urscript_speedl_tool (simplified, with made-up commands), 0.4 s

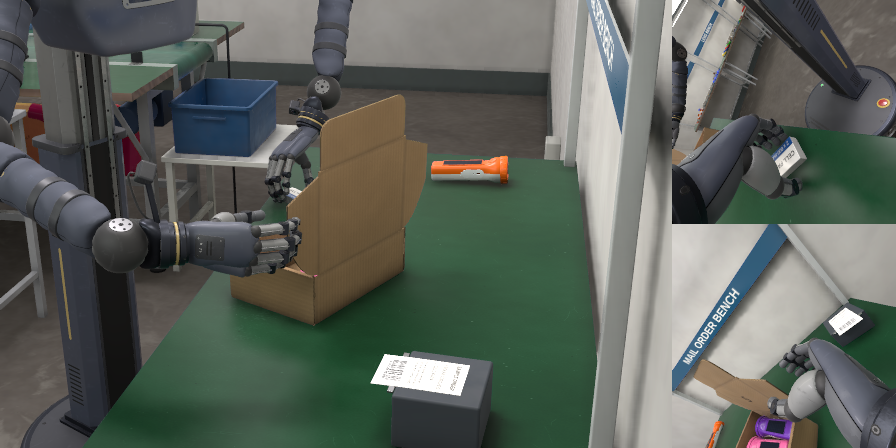R -90 511 1290, 59 9 81, 81 3 -59, 48, tips 15 15 124, 21 78 125, 4 78 125, -13 79 121, -28 81 109. L -96 701 1938, 14 97 -20, 83 0 56, 62, tips 15 -8 125, 21 -85 125, 4 -85 126, -13 -85 121, -27 -85 109. Base. Camera 1478, 0 37 93, 100 1 0

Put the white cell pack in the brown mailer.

right: speedl(in_tool([0.000, 0.000, 0.000, 0.00, 0.00, 0.00]), a=5)
right: rq_move(128)
right: set_thumb([0.000, 0.000, 0.000])
right: set_index([0.000, 0.000, 0.000])
right: set_middle([0.000, 0.000, 0.000])
right: set_ring([0.000, 0.000, 0.000])
right: set_little([0.000, 0.000, 0.000])
left: speedl(in_tool([0.000, 0.000, 0.000, 0.00, 0.00, 0.00]), a=5)
left: rq_move(163)
left: set_thumb([0.000, -0.022, 0.000])
left: set_index([0.000, 0.015, 0.000])
left: set_middle([0.000, 0.020, 0.000])
left: set_ring([0.000, 0.019, 0.000])
left: set_little([0.000, 0.016, 0.000])
set_base([0.000, 0.000, 0.000])
